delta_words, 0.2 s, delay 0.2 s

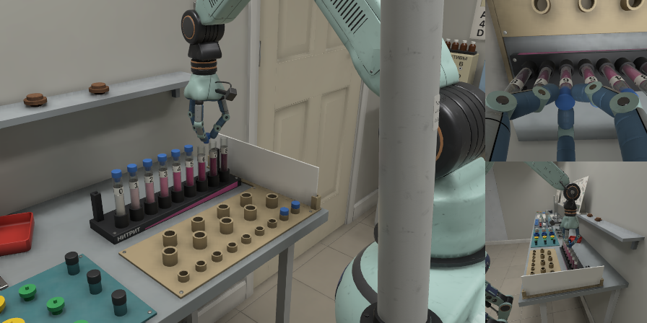R -85 372 1022, 0 100 -1, -96 0 -26, 15, tips 0 -16 146, 13 7 146, -14 8 146. Base. Camera 546, 0 40 92, 100 -1 0

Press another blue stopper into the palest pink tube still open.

R left 14 down 1 away 12 ccw 2 tipleft 1 close 15t500508496i489494494m511494494 B500500500
